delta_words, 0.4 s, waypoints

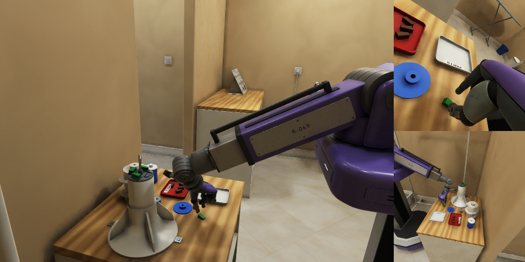R 25 537 768, 0 100 0, 63 0 78, 6, tips 15 30 122, 15 65 123, 6 36 87, -9 32 78, -18 32 70. Camera 584, 1 30 95, 100 -2 0

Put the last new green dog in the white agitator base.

R right 1 down 32 near 1 tipaway 0 close 1t500500500i500500500m500500500r500500499l500500501
